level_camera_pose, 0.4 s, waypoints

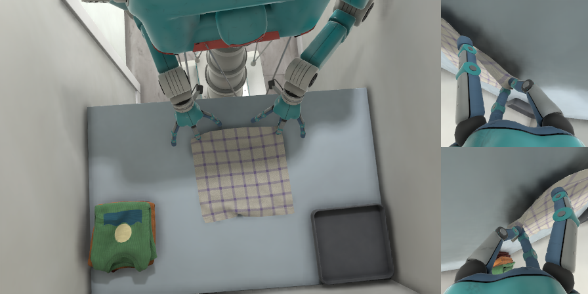R -73 1083 184, 22 84 -49, 34 -54 -77, 0, tips 0 7 119, 76 0 121, 0 10 127, -75 0 122. L 181 1082 201, -15 84 -52, 24 54 81, 0, tips 0 -5 120, 83 0 119, 0 -10 126, -75 0 122. Base. Camera 1932, 0 99 13, 100 0 0
R482771296522584451534446423000t500500500i500500500m500500500r500500500 L545771300485584448524554581000t500500500i500500500m500500500r500500500 B500500500

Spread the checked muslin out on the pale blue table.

R481776305519589458537454419000t500525474m500451443r499500499 L545776309487589456525546585000t500472472i502500498m500547445
